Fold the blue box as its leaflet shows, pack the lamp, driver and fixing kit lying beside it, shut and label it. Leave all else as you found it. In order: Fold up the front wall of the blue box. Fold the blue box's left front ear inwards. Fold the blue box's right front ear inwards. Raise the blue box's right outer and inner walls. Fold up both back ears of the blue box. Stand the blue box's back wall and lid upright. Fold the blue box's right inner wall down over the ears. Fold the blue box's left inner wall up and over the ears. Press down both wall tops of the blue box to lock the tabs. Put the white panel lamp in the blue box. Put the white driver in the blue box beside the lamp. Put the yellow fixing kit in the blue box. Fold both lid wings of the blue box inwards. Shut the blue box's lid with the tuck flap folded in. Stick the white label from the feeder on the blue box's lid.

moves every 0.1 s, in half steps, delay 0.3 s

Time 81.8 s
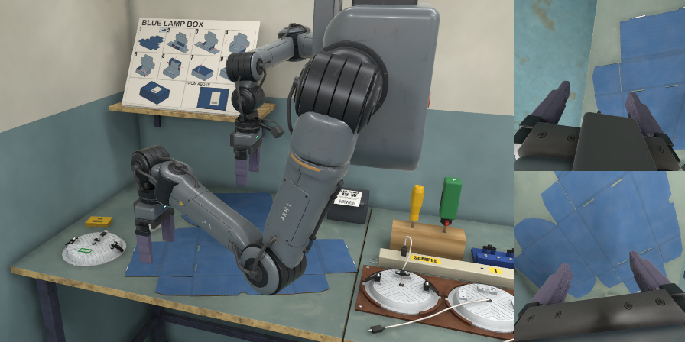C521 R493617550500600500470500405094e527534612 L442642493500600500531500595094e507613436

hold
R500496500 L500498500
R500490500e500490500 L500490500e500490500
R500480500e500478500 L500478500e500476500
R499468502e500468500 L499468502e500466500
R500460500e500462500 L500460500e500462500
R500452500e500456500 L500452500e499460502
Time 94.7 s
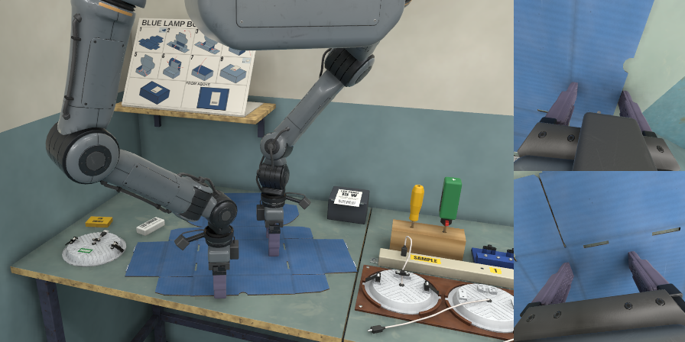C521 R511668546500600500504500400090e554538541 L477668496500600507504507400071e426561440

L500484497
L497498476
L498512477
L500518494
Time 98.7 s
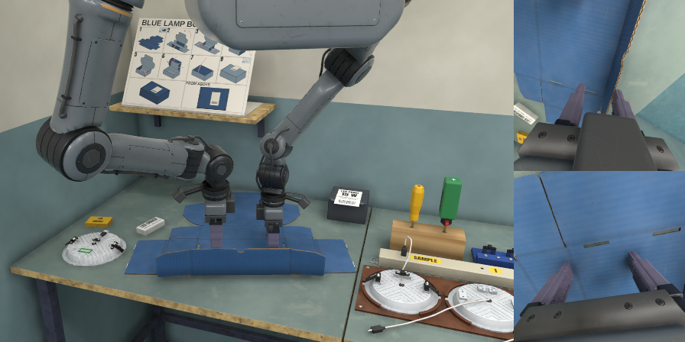C521 R511668546500600500502500400091e554538540 L472643509499598518504518402046e413556436

L427520429510500501500
L431520433510500501500
L454512455
L482504484
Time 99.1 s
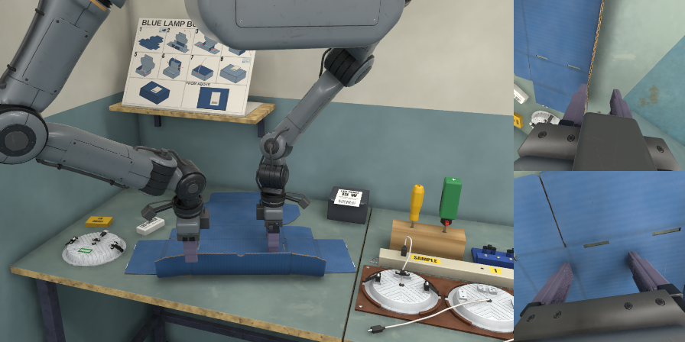C521 R511668546500600500502500400091e554538540 L457646493499597526505526404040e397544427

hold
hold
hold
hold
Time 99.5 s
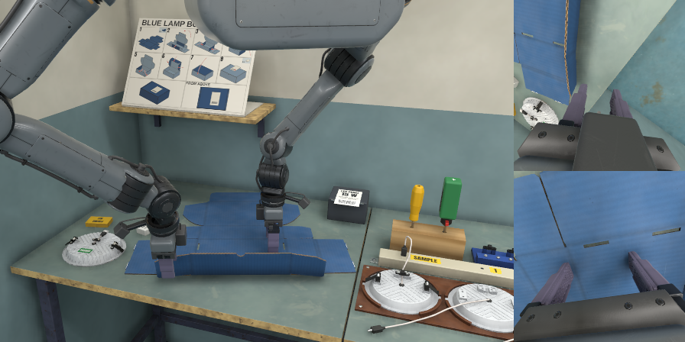C521 R511668546500600500502500400091e554538540 L449648485499596529505529405040e394540424

L500500497
L501502496
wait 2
L498500499
hold
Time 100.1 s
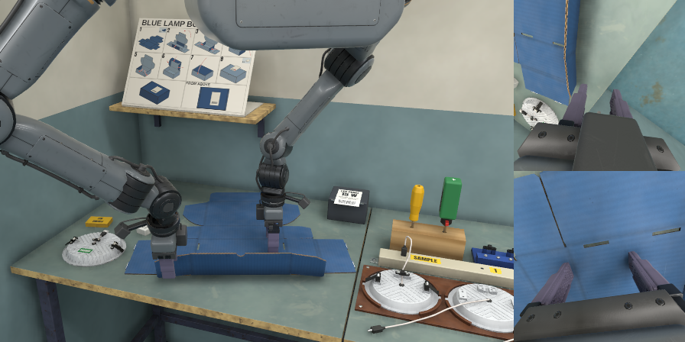C521 R511668546500600500502500400091e554538540 L450649485499596529505529404040e394541424

L495516506503502500500
L490548521506504500500
L489568528506504500500
L493566526504502501500
L491546526502500501520
L483512535
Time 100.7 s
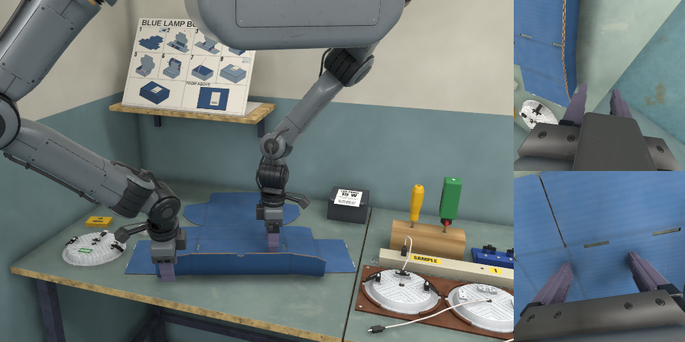C521 R511668546500600500502500400091e554538540 L448656488500595532503532405040e398545427

L478488544500500500532
L486484541
L503486537500500500528
L518484540
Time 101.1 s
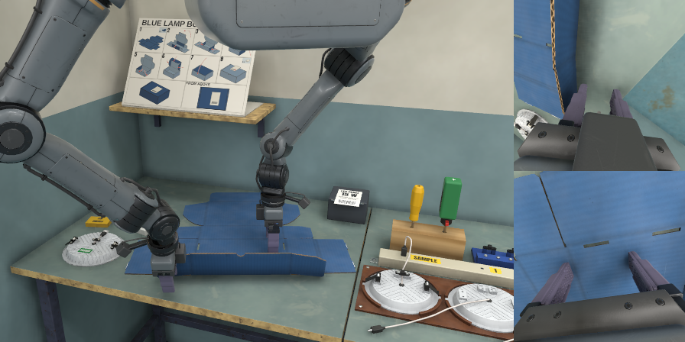C521 R511668546500600500502500400091e554538540 L446663496499594533502533406050e400547432

L534486537500500500481
L552490529
L565492520496500499460
L578494514487500499460
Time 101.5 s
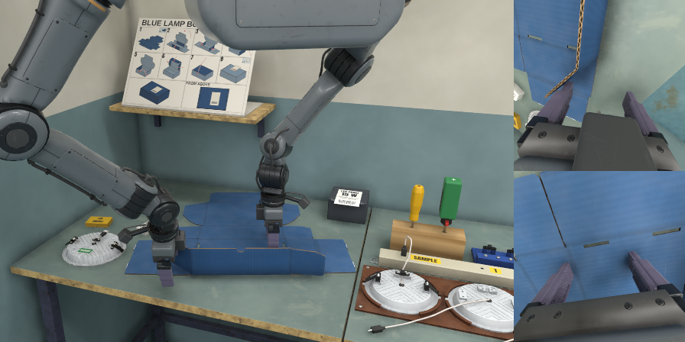C521 R511668546500600500502500400091e554538540 L448660505499594533502533406084e402549436

L577498512483500501460
L564500505482500500460
L543502500480500499462
L524504497480500499500
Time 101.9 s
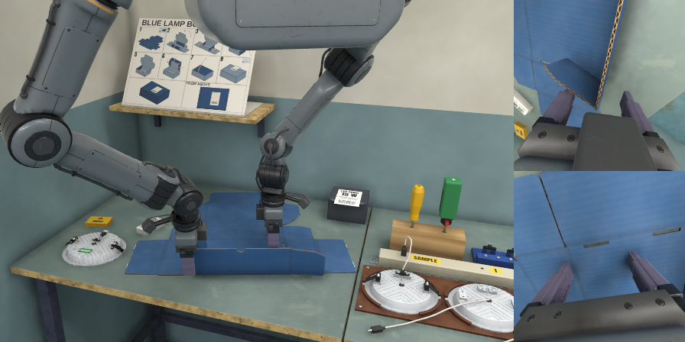C521 R511668546500600500502500400091e554538540 L462658510499596527503527404061e412555441

R501498496 L511504496483500498500
R500452497500500500500 L503500497492500501500
R505408491500502500490 L501500498497500500497
R524396478e568438553 L500500503
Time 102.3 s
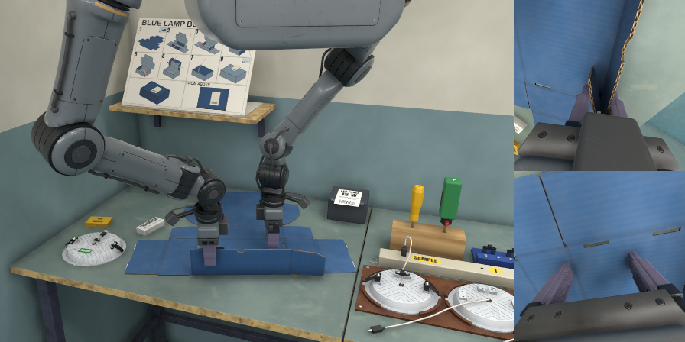C521 R511668546500600500503500400091e555538541 L471659510500599513503513401017e421559444

R543416447500500500474e571450538 L500502500500500500500
R558446424e572472518 L500502497500500500496
R566466409500500500461e568488501 L500502497500500500509
R564476402e558498492
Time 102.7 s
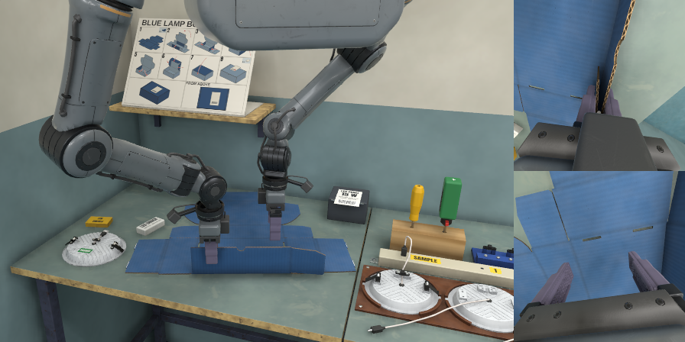C521 R514650542500600500502500400091e569527551 L471658510500599511503511401016e422560444

R551486396503500500482e540512484
R533498391508500499500e515530476
R518510388510498501496e508552460
R508526390510500501500e502566446
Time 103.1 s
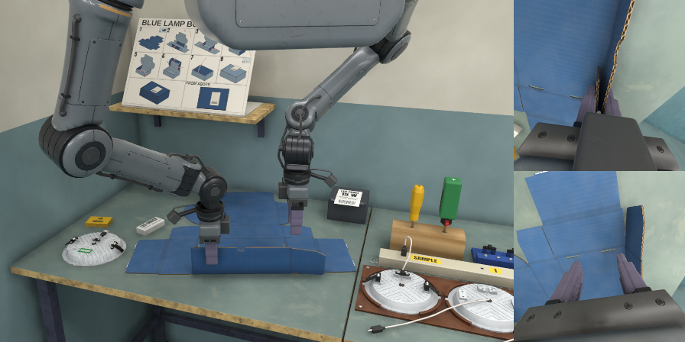C521 R528643522500600501502501400046e581526550 L471659510500599511503511401016e422559444

R507552413508500499500e486564446 L500500500
R501584453506500500500e483556446
R504584498503500500519e497536461
R516542533502500501500e516504490
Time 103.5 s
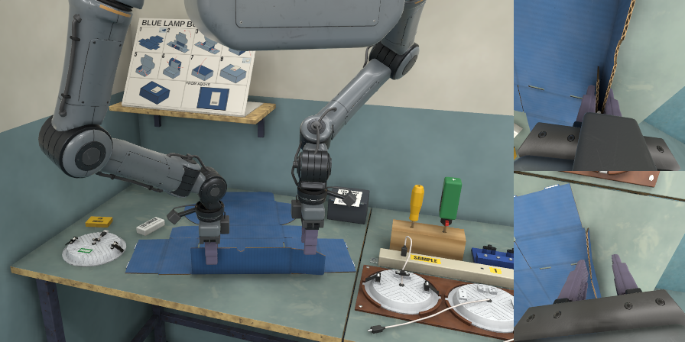C521 R532647498500600508502508400041e580539539 L471659510500599511503511401016e422560444

R519506551502500501532e531484511
R511494549
R494496540500500500535
R477496541 L497500497500502500507
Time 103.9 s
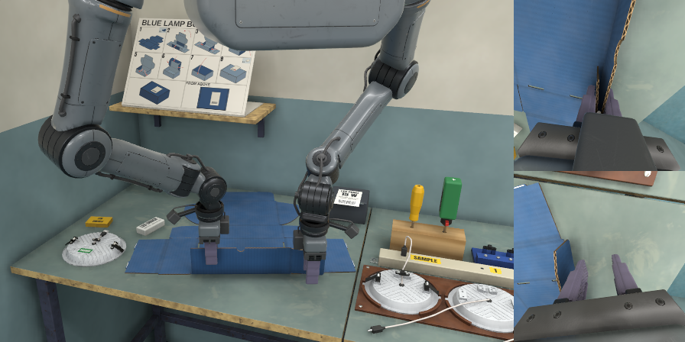C521 R534660499500599511502511401043e583542535 L471658510500599511503511401016e422559444

R462496538500500500486 L500500497500502500500
R444496528 L503502500500502500504
R429498518500500500460e450510499
R416498512500500500460e436514495
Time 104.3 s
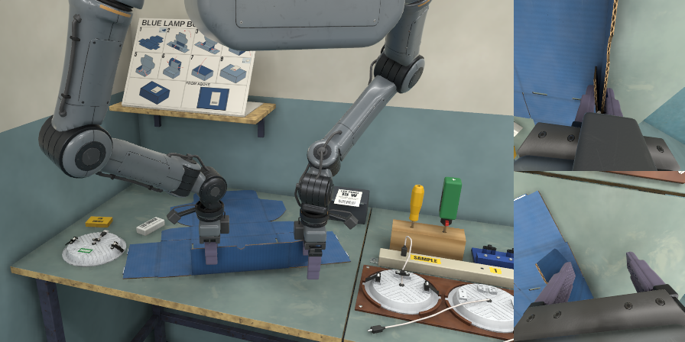C521 R532659509500599511502511401085e582541537 L471658510500599511503511401020e421559444

R417498504500498500460
R429498494499498502460
R457500489500498500461 L503500500499502502508
R475500489500500500500
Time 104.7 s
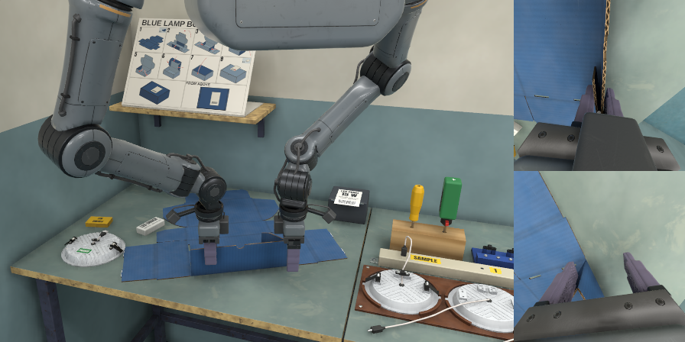C521 R516658513500599511501511401061e571544536 L471659510500599511503511401018e422559444

R485502490 L500500500
hold
hold
hold
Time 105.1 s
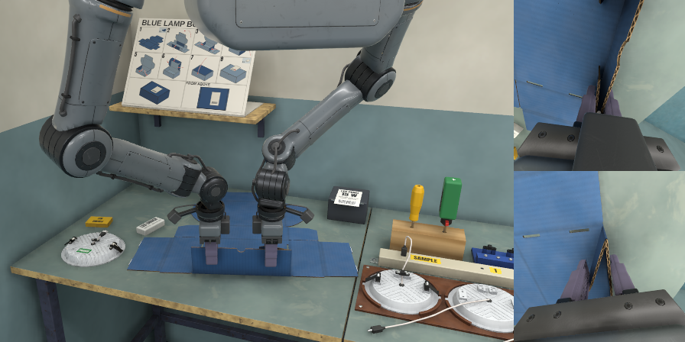C521 R508658511500599510502510401022e566546533 L471659510499599511502511401016e422560445

hold
hold
L500500500501500498520
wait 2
R500500500
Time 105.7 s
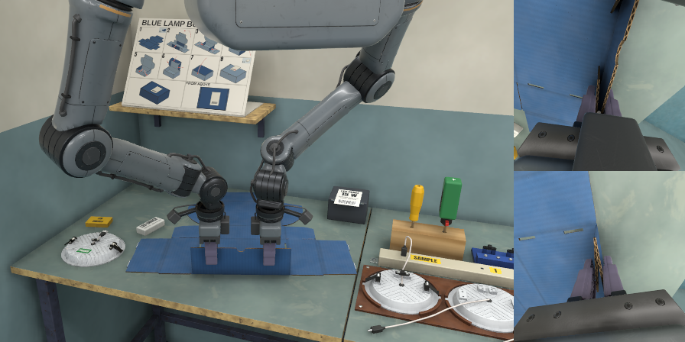C521 R507659511500599511501511401017e565546533 L471659510500599511502511401016e421559444

L500500500
hold
L497498500499500502529
L493494499
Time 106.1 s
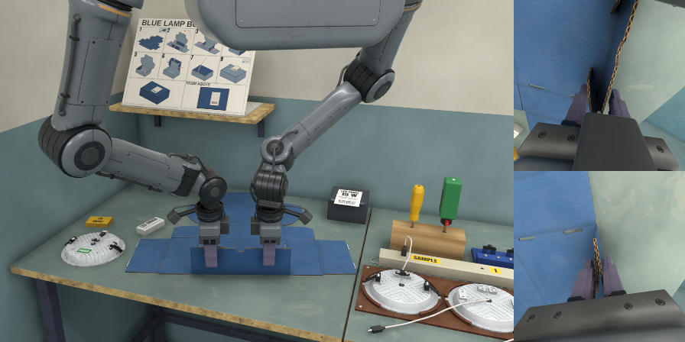C521 R507659510499599511501511401017e565546533 L471659510500599511502511401036e421559444

L483488501500500500528
L468478504
R498500499500498500519 L456462504
R500500500 L448444499
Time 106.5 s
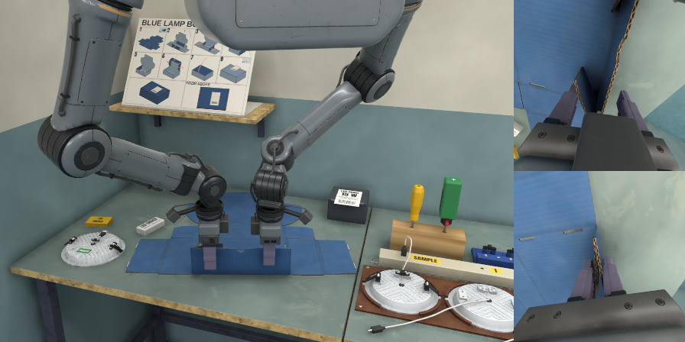C521 R507659511499599511502511401017e565546533 L469657510500599511502511401078e420559443

R502498501498500499540 L467444514497500500500
R509494502498500499540 L511466552493500499500
R522486508500500500540 L550488586489500498495
R535476512500500500540 L559500596487500499500
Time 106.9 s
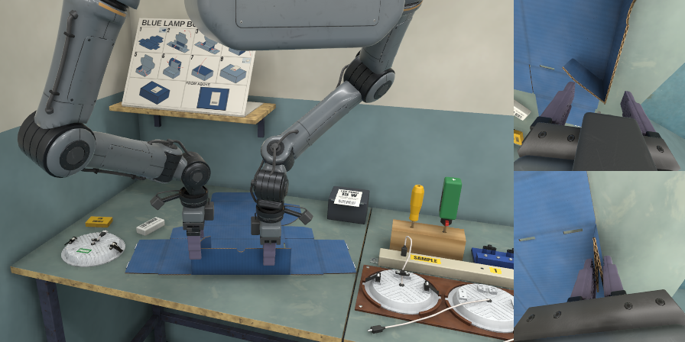C521 R507658510499599510502510401019e566546533 L460647511499599510502510401078e417557438

R544462507500500500530e543476524 L549516590489500501494
R550446501e553470527 L534544577
R548444502500492500519 L521560558497500500500
R536462513500478500500 L508560531
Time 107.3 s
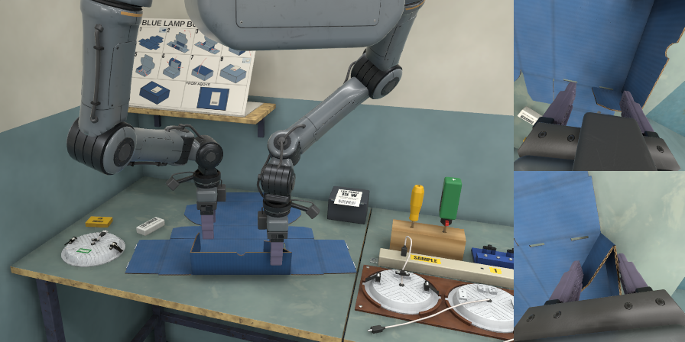C521 R514653512500599510502510401057e573542537 L471647531500600502502502400072e434561458

R526478522498468499495 L501556511
R522482524498464499500 L497554503
R523486522498462499500 L499544504
R526492522500464500500 L500530503
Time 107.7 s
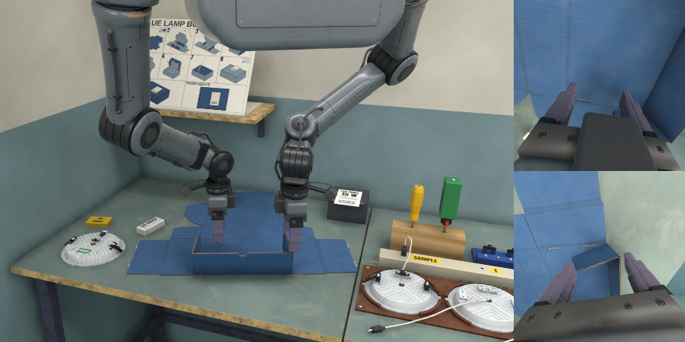C521 R522644515498599510516510402078e581535543 L473660539500600500502500400072e439558473

R526498522500464500500e507468522 L499518502
R525500519498464499500e508470518 L498516499
R524500518498464499500e524482505 L500514500
R527504518500464500497e532490496 L500510500
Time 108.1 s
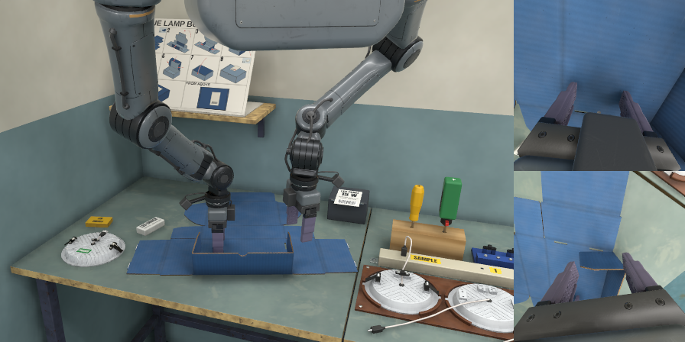C521 R528642520496600509543510410072e584527548 L473667539500600500502500400072e443557477

R528510516500464500500e536494492 L501512498
R530510518500464500500e536498489 L501514498
R529510515500464500500e528494495 L501516498
R531512516500464500500e525494495
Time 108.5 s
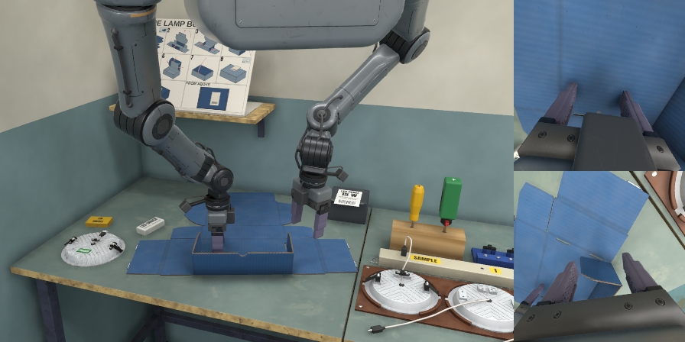C521 R533643524494600507566509426072e591524548 L473668540500600500502500400072e444556479

R530512518498462499500e525496493
R531512516498462499500e526498488
R529512515500464500500e525498490
R532514515501464498500e518496494
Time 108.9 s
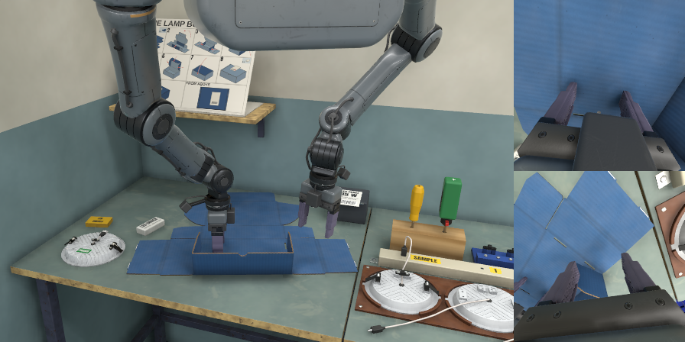C521 R540646527493600504585508447069e597523547 L473668540500600500502500400072e444557478

R531514516501464498500e518498492
R531512516500464500500e517496493
R542524515498462499500e516500490
R560544520498460499500e517510483
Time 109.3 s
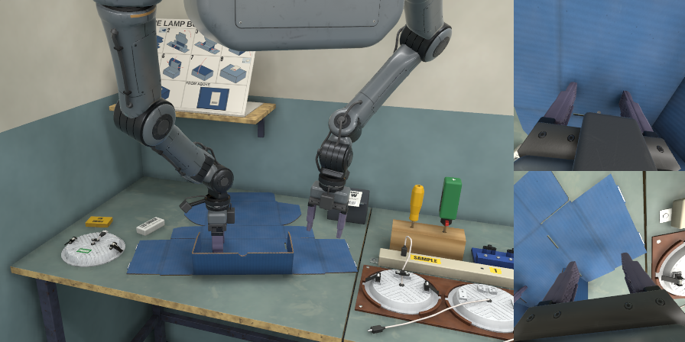C521 R546649531493600503596508473069e601523545 L473668540500600500502500400072e444556479

R558548516500466500500
R533526508
R509504502500496500500
hold
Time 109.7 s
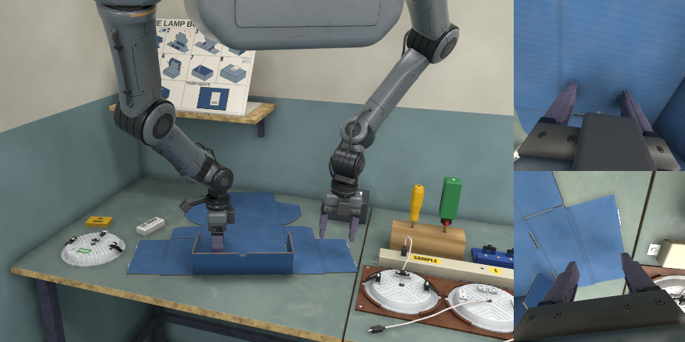C521 R557657534493600500600507500069e604524542 L473668540500600500502500400072e444556479

hold
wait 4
R505530504
R508560507
R503554503
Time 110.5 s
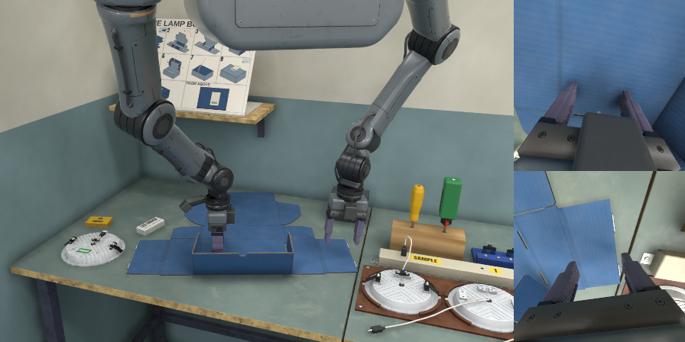C521 R558658534493600500600507502069e604524542 L473668540500600500502500400072e444556479

R499530502
R492512501
R485504503
R483502501
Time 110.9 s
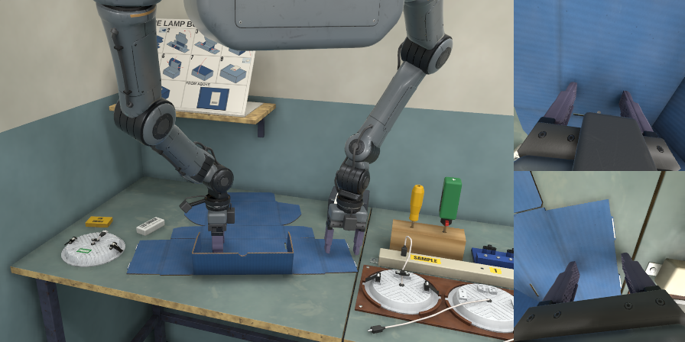C521 R558668535493600500600507502069e599531540 L473668540500600500502500400072e444556479

R480498501
R486488501
R484474500
R480452501
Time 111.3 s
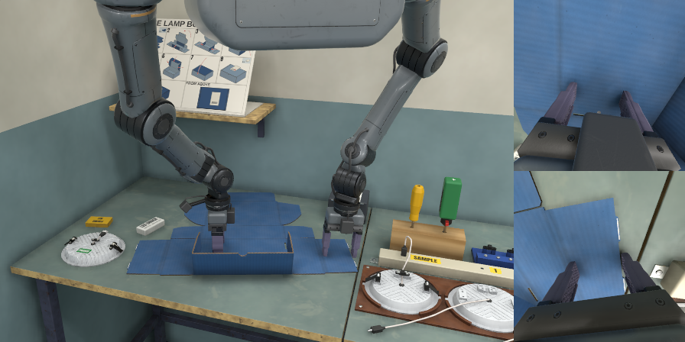C521 R556668535495600500600505502071e597532540 L473668540500600500502500400072e444556479

R473430500
R463416500e523454522
R462420501
R492462501
